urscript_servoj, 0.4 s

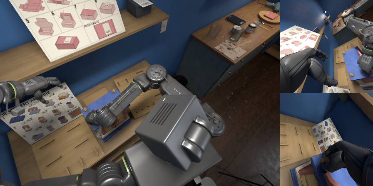R joints 94 -8 -97 102 55 -72 73, 373 216 335, 6 -4 -100, 72 69 1, 11, tips 13 26 105, 20 49 105, 6 49 105, -9 36 47, -19 35 43. L joints 127 75 -94 99 127 -77 -25, 452 300 590, 10 -14 -98, -55 82 -17, 66, tips 13 0 105, 20 -78 106, 5 -79 105, -8 -33 55, -18 -33 50. Torso joints 914. Base. Camera 46 138 1069, 46 -27 -85, -46 -89 4
servoj([1.6448, -0.1446, -1.6944, 1.7762, 0.9561, -1.2485, 1.2819]) # right
rq_move(221) # right
set_thumb([0.013, 0.026, 0.105]) # right
set_index([0.020, 0.049, 0.105]) # right
set_middle([0.006, 0.049, 0.105]) # right
set_ring([-0.009, 0.036, 0.047]) # right
set_little([-0.019, 0.035, 0.043]) # right
servoj([2.2175, 1.3146, -1.6351, 1.7307, 2.2090, -1.3506, -0.4396]) # left
rq_move(46) # left
set_thumb([0.013, 0.000, 0.105]) # left
set_index([0.020, -0.078, 0.106]) # left
set_middle([0.005, -0.079, 0.105]) # left
set_ring([-0.008, -0.033, 0.055]) # left
set_little([-0.018, -0.033, 0.050]) # left
set_torso([0.914])
set_base([0.000, 0.000, 0.0000])

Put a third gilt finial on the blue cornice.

servoj([1.6127, -0.1445, -1.6885, 1.7718, 0.9300, -1.2626, 1.2719]) # right
rq_move(255) # right
set_thumb([0.014, 0.041, 0.100]) # right
set_index([0.019, 0.043, 0.103]) # right
set_middle([0.005, 0.039, 0.100]) # right
set_little([-0.018, 0.035, 0.043]) # right
servoj([2.2187, 1.3117, -1.6343, 1.7253, 2.2104, -1.3537, -0.4403]) # left
set_little([-0.017, -0.033, 0.050]) # left
set_torso([0.913])
set_base([0.000, 0.000, 0.0003])
